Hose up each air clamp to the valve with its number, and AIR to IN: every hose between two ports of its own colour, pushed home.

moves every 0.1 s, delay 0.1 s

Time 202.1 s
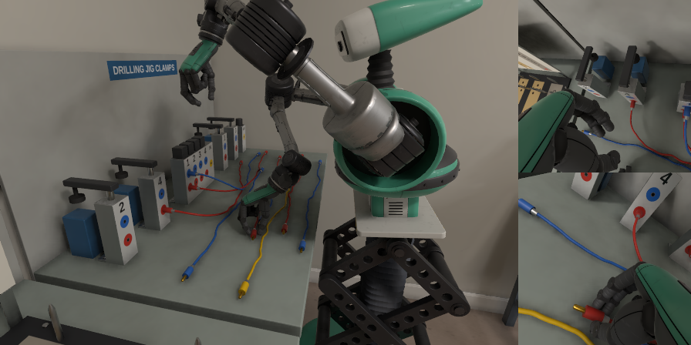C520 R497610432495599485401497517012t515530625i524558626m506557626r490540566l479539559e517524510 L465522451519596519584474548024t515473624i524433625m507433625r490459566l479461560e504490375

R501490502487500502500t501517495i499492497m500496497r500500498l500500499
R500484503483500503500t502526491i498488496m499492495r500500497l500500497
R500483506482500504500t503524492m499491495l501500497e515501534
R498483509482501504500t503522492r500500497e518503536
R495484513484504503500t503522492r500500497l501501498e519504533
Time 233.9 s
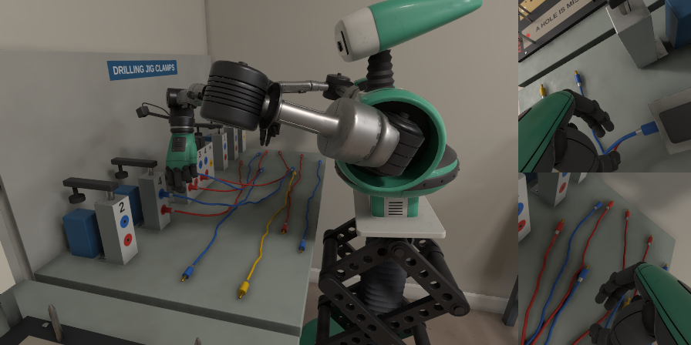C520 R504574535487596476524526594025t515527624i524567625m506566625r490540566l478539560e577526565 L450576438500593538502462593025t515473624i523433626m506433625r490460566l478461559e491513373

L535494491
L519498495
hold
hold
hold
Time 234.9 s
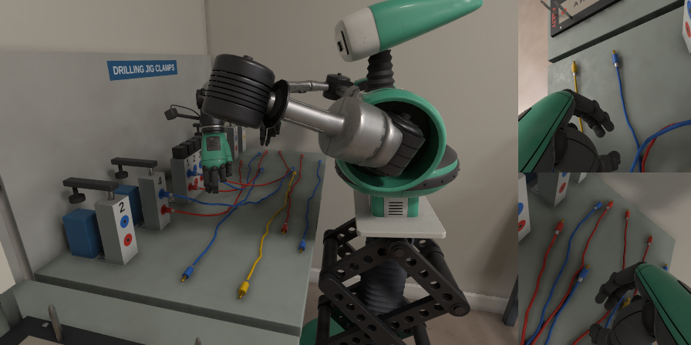C520 R504574535487596476524526594025t515527624i524567625m506566625r490540566l478539560e577526565 L470577438497595531482469593025t515473624i523433626m506433625r490460566l478461559e493511368

L528508506494482498500
L529509505494482497500
L528509506494482497500
L528509506494481497500
L528509506494481498500
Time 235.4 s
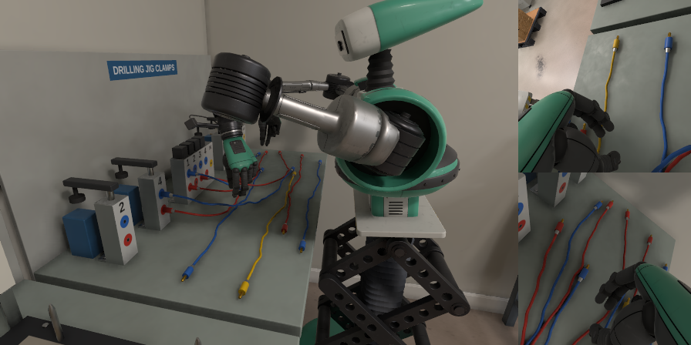C520 R504574535487596476524526594025t515527624i524567625m506566625r490540566l478539560e577526565 L485582441492598519450480584025t515473624i523433626m506433625r490460566l478461559e492511375

L528509506495482498500
L527509506495482497500
L527509506494481497500
L527509506494481497500
L527509506494482497500e499503510
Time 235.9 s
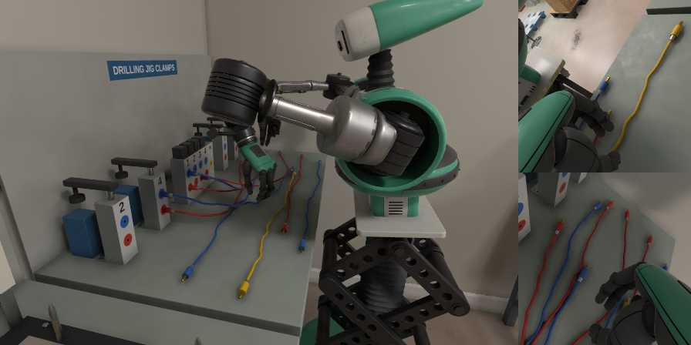C520 R504574535487596476524526594025t515527624i524567625m506566625r490540566l478539560e577526565 L499587444492600505424491564025t515473624i523433626m506433625r490460566l478461559e491513381

L527509506495482497500e500500508
L527509506495481498500e499503505
L528508506495481498500e499504505
L528509505494482497500
L524508505495483497500
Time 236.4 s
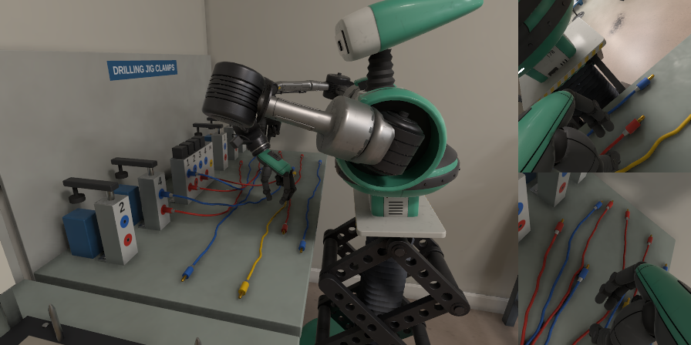C520 R504575535487596476524526594025t515527624i524567625m506566625r490540566l478539560e577526565 L514592447497600493406500535025t515473624i523433626m506433625r490460566l478461559e490514385

L515506503497489498500
L506502501
hold
hold
L498514489498498501500
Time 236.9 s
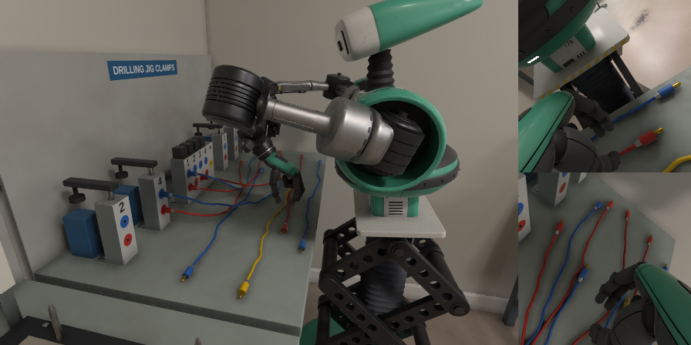C520 R504574535487596476524526594025t515527624i524567625m506566625r490540566l478539560e577526565 L520594448500599489403503523025t515473624i523433626m506433625r490460566l478461559e490515387

L496527479497497501500
L497530479497498501500
L498525485498499500500
L499519493499499500500
L500514498
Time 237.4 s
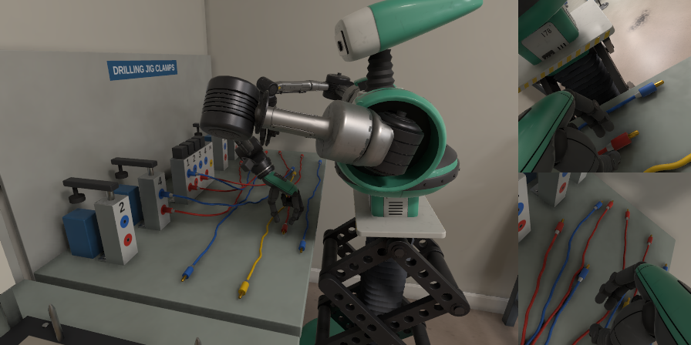C520 R504574535487596476524526594025t515527624i524567625m506566625r490540566l478539560e577526565 L518606440500599485402503519025t515473624i523433626m506433625r490460566l479461559e489520384

L500510500
L500508500
hold
hold
hold
Lt499498500i500503500m500502500
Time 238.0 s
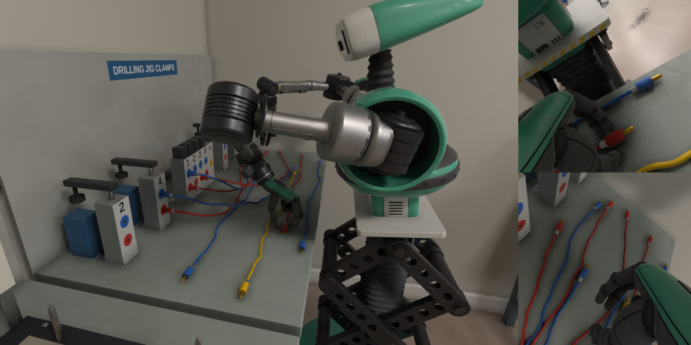C520 R504574535487596476524526594025t515527624i524567625m506566625r490540566l478539560e577526565 L518610440500599485402503519025t516473624i523433626m507433625r490460566l479461559e488522384

Lt499495500i500506500m500505500
hold
Lt499495500i500506500m500505500
L501503499t499494500i500506500m500505501
Li500506500
